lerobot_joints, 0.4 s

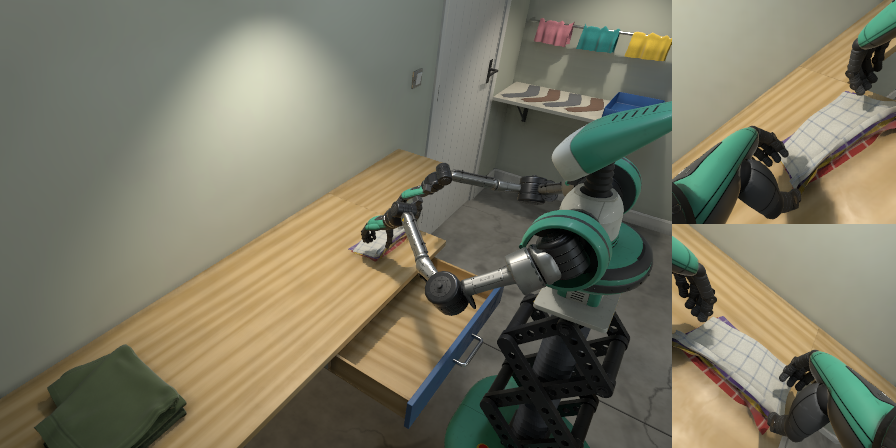R joints 54 29 -49 87 36 -71 38, 606 -108 938, -2 10 -100, 100 9 -1, 46, tips 15 17 124, 21 77 125, 4 78 125, -12 78 121, -28 81 109. L joints 54 28 -51 87 35 -69 38, 605 85 937, 1 -10 -99, -99 13 -2, 47, tips 15 -16 124, 21 -78 125, 4 -78 125, -13 -79 122, -28 -80 109. Torso joints 305. Base. Camera -80 1282 1924, 49 -67 -56, -80 -60 1
{"right_j1.pos": 53.7, "right_j2.pos": 28.9, "right_j3.pos": -48.7, "right_j4.pos": 87.0, "right_j5.pos": 36.4, "right_j6.pos": -71.0, "right_j7.pos": 37.8, "right_grip.pos": 48, "right_thumb_x.pos": 14.7, "right_thumb_y.pos": 16.5, "right_thumb_z.pos": 124.2, "right_index_x.pos": 21.0, "right_index_y.pos": 77.4, "right_index_z.pos": 125.4, "right_middle_x.pos": 3.7, "right_middle_y.pos": 77.5, "right_middle_z.pos": 125.3, "right_ring_x.pos": -12.4, "right_ring_y.pos": 77.8, "right_ring_z.pos": 121.4, "right_little_x.pos": -28.0, "right_little_y.pos": 80.6, "right_little_z.pos": 109.0, "left_j1.pos": 54.0, "left_j2.pos": 27.6, "left_j3.pos": -50.6, "left_j4.pos": 87.3, "left_j5.pos": 35.3, "left_j6.pos": -69.0, "left_j7.pos": 38.3, "left_grip.pos": 49, "left_thumb_x.pos": 15.3, "left_thumb_y.pos": -15.6, "left_thumb_z.pos": 124.0, "left_index_x.pos": 21.0, "left_index_y.pos": -77.7, "left_index_z.pos": 125.2, "left_middle_x.pos": 3.7, "left_middle_y.pos": -78.0, "left_middle_z.pos": 125.3, "left_ring_x.pos": -12.8, "left_ring_y.pos": -78.5, "left_ring_z.pos": 121.6, "left_little_x.pos": -27.5, "left_little_y.pos": -79.9, "left_little_z.pos": 109.3, "t1.pos": 304.9, "forward.pos": 0.0, "left.pos": 0.0, "turn_left.pos": 0.0}

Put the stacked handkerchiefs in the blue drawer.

{"right_j1.pos": 53.6, "right_j2.pos": 28.9, "right_j3.pos": -48.8, "right_j4.pos": 87.0, "right_j5.pos": 36.4, "right_j6.pos": -70.8, "right_j7.pos": 37.6, "right_grip.pos": 48, "right_thumb_x.pos": 14.8, "right_thumb_y.pos": 16.3, "right_thumb_z.pos": 124.2, "right_index_x.pos": 21.0, "right_index_y.pos": 77.5, "right_index_z.pos": 125.4, "right_middle_x.pos": 3.7, "right_middle_y.pos": 77.6, "right_middle_z.pos": 125.3, "right_ring_x.pos": -12.4, "right_ring_y.pos": 77.8, "right_ring_z.pos": 121.4, "right_little_x.pos": -28.0, "right_little_y.pos": 80.8, "right_little_z.pos": 109.0, "left_j1.pos": 55.4, "left_j2.pos": 25.8, "left_j3.pos": -50.7, "left_j4.pos": 83.9, "left_j5.pos": 36.5, "left_j6.pos": -69.6, "left_j7.pos": 37.1, "left_grip.pos": 49, "left_thumb_x.pos": 15.4, "left_thumb_y.pos": -15.4, "left_thumb_z.pos": 124.0, "left_index_x.pos": 20.9, "left_index_y.pos": -77.3, "left_index_z.pos": 125.1, "left_middle_x.pos": 3.7, "left_middle_y.pos": -78.0, "left_middle_z.pos": 125.2, "left_ring_x.pos": -12.7, "left_ring_y.pos": -78.6, "left_ring_z.pos": 121.6, "left_little_x.pos": -27.5, "left_little_y.pos": -80.1, "left_little_z.pos": 109.3, "t1.pos": 304.9, "forward.pos": 0.0, "left.pos": 0.1, "turn_left.pos": 0.0}
